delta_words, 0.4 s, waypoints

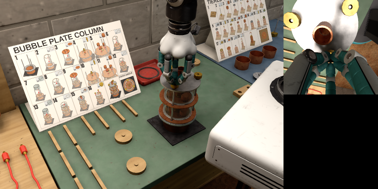R 100 447 679, 1 100 0, -4 0 -100, 10, tips 0 -13 147, 12 -4 147, 7 11 147, -8 10 147, -13 -4 147. Base. Camera 679, 0 60 80, 100 0 0

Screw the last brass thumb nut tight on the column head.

R down 7 ccw 31 close 1t500500500i499500500m500500500r500500500l500500500
